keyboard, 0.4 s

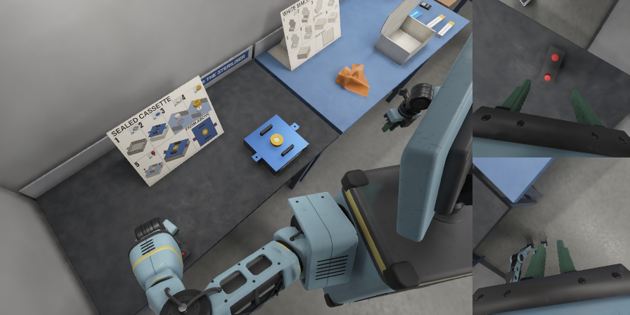R 659 929 575, 0 100 0, 98 0 20, 22. L -222 966 117, 1 100 -1, -58 0 -81, 72. Base. Camera 1089, 2 91 42, 100 -2 0

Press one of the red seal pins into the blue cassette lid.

L> d2 f26 w2 x35
